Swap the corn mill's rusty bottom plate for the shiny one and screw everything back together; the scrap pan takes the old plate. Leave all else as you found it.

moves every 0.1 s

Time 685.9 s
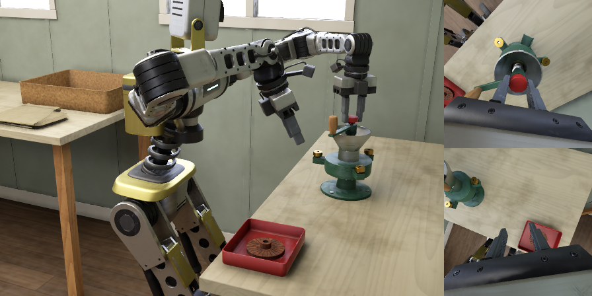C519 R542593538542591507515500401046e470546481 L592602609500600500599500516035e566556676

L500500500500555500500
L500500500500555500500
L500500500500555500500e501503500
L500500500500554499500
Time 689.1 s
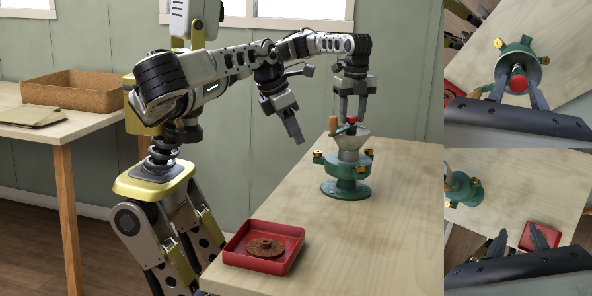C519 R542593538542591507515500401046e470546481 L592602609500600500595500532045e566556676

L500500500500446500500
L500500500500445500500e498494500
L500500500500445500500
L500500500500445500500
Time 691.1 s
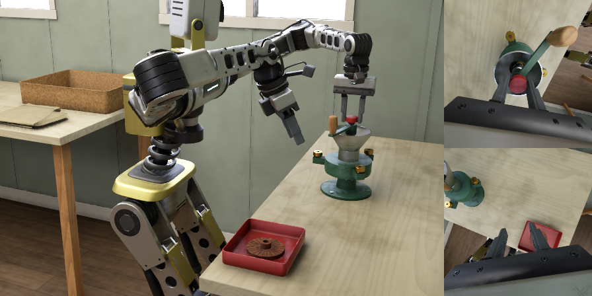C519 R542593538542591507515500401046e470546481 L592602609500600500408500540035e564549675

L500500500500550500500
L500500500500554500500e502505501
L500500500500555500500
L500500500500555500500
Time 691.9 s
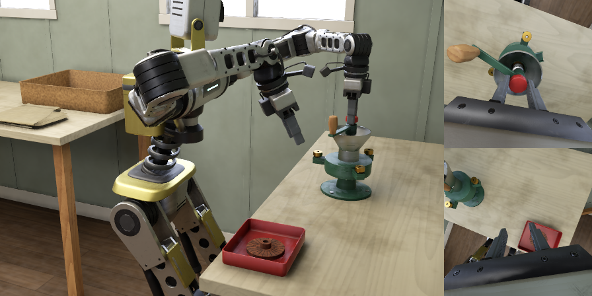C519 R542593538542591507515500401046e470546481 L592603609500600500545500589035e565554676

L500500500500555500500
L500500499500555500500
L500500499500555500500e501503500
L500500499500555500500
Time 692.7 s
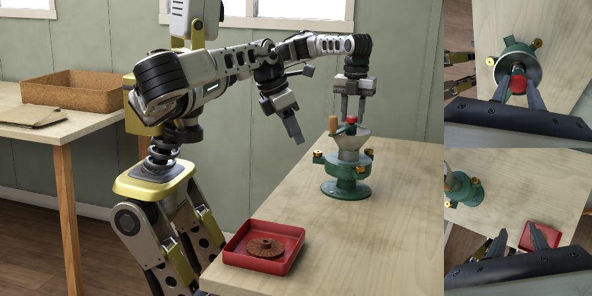C519 R542593538542591507515500401046e470546481 L592603609500600500584500445035e566558676

L500500499500555500500
L499500499500554500500e501503499
L499500500500554500500
L499500500500555500500
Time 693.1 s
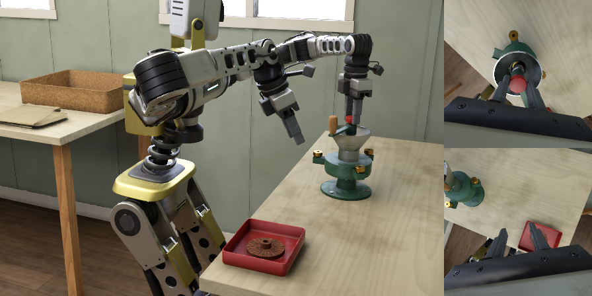C519 R542593538542591507515500401046e470546481 L592603609500600500516500401035e567560676

L499500500500555500500e501503499
L499500500500555500500
L499500500500543500500
L499500500500520500500
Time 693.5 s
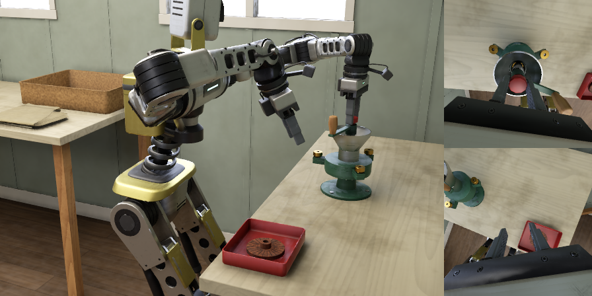C519 R542593538542591507515500401046e470546481 L592603609500600500443500418035e567561676

L500500500500505500500
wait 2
L499500500500500500510
L499500500500500500509
hold
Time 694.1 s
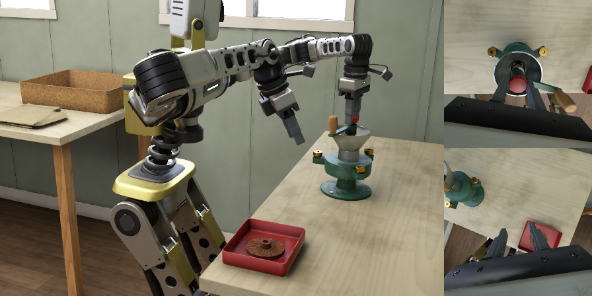C519 R542593538542591507515500401046e470546481 L592603609500600500439500420035e567562676

hold
hold
hold
L501500500500487500500
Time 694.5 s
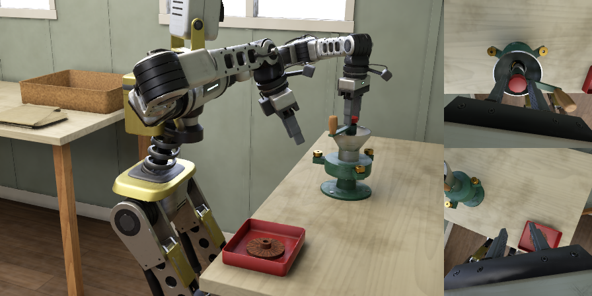C519 R542593538542591507515500401046e470546481 L591603609500600500441500419044e567562676

L501500500500465500500e499495500
L500500500500450500500
L500500500500446500500
L500500500500446500500e499495500
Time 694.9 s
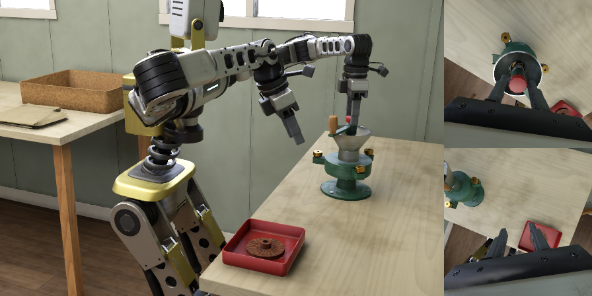C519 R542593538542591507515500401046e470546481 L592603609500600500511500401044e567560676

L500500500500445500500
L500500500500445500500
L500500500500445500500e499495500
L500500500500445500500
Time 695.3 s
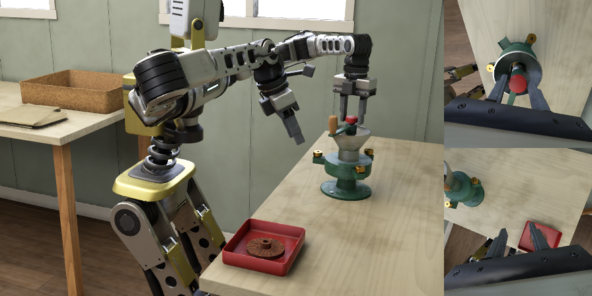C519 R542593538542591507515500401046e470546481 L592603609500600500582500442044e566558676

L500500500500446500500
L500500500500446501500e499495499
L500500500500445501500
L500499500500445500500
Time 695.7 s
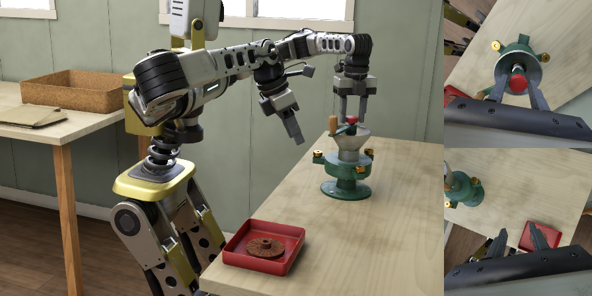C519 R542593538542591507515500401046e470546481 L592603609500600500598500522044e566556676

L500500500500445500500e499495499
L500500500500445500500
L500500500500446500500
L500500500500446500500e498494500
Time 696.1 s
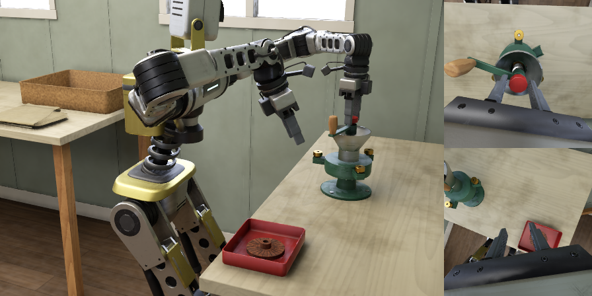C519 R542593538542591507515500401046e470546481 L592603609500600500549500587044e565555676

L500500500500445500500
L500500500500445500500
L500500500500445500500e498494500
L500500500500445500500
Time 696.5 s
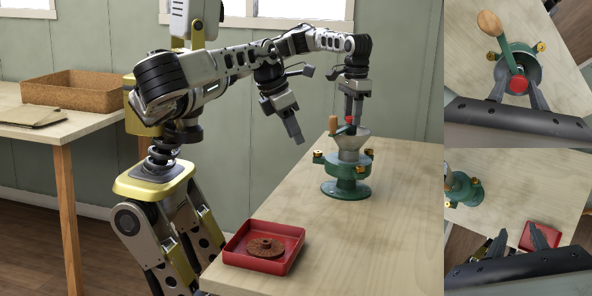C519 R542593538542591507515500401046e470546481 L592603609500600500468500595044e565552676

L500500500500446500500
L500500500500446500500e498493500
L500500500500445500500
L499500500500458500500
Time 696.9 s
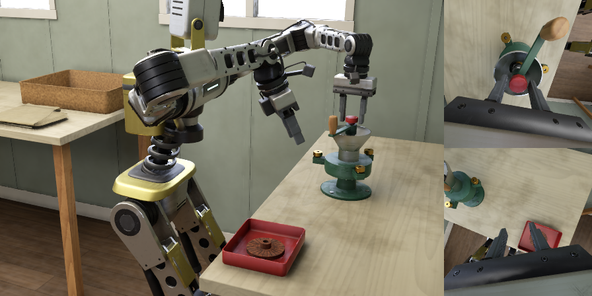C519 R542593538542591507515500401046e470546481 L592603609500600500413500549044e564549675

L500500500500480500500
hold
hold
L500500500499500500478
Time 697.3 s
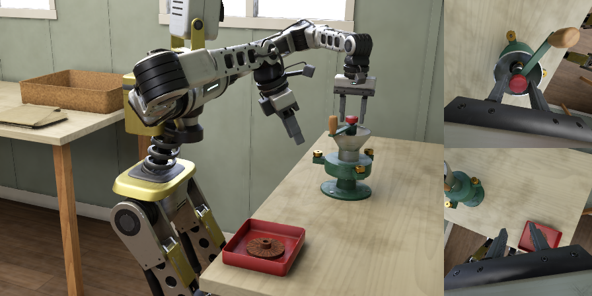C519 R542593538542591507515500401046e470546481 L592603609500600500406500533042e564549675

hold
hold
hold
L500500500500513500500
L500500500500535500500e500501500
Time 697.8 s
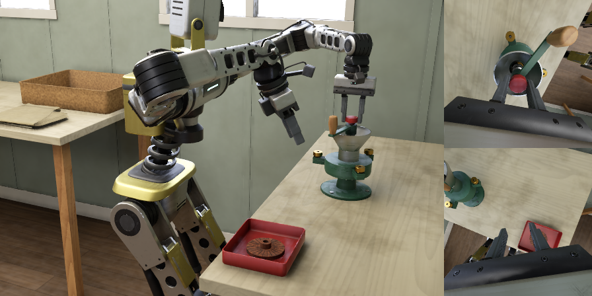C519 R542593538542591507515500401046e470546481 L592603609500600500408500540035e564550676

L500500500500550500500
L500500500500554500500
L500500500500555500500e502505500
L500500500500555500500
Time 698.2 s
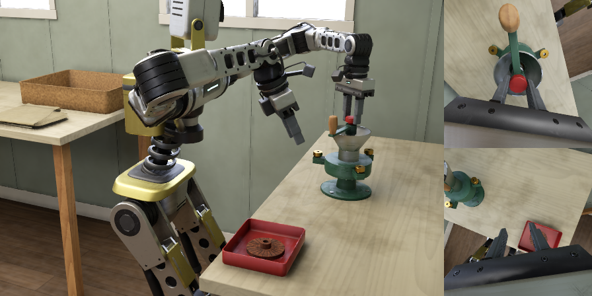C519 R542593538542591507515500401046e470546481 L592603609500600500464500593035e564552676

L500500500500555500500
L500500500500554500500e501504501
L500500500500554500500
L500500500500555500500
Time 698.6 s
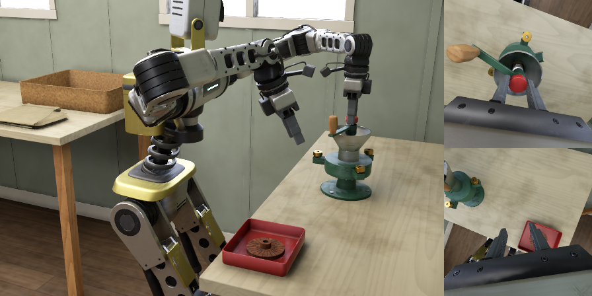C519 R542593538542591507515500401046e470546481 L592603609500600500535500594035e565554676

L500500500499555500500e501504500
L500500499499555500500
L500500499500555500500
L500500499500555500500e501504500
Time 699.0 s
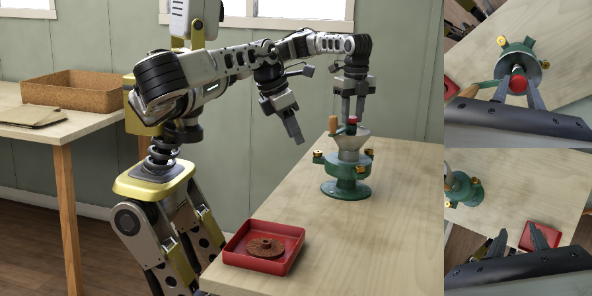C519 R542593538542591507515500401046e470546481 L592603609500600500597500526035e566556676

L500500499499555500500
L500500499500555500500
L500500499500555500500e501504500
L500500499500555500500
